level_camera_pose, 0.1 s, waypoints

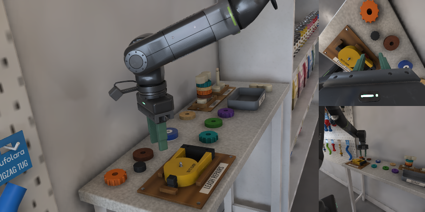R -40 347 714, 0 100 0, -41 0 91, 40. Base. Camera 416, -4 34 94, 99 11 0
R490587429500600500459500591040 B500500500

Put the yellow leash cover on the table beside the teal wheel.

R500587429500600500492500600040
